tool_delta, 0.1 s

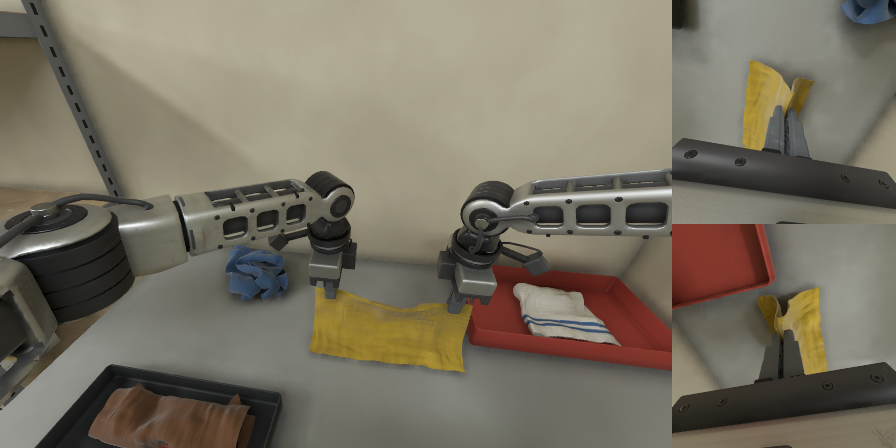R 213 394 363, 2 100 9, -16 9 -98, 2. L -9 393 398, 1 100 9, 15 -9 98, 2. Base. Head -6 32. Camera 512, 0 52 85, 100 0 0

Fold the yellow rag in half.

R499495475503500500501 L502505475497499500501 B500500500
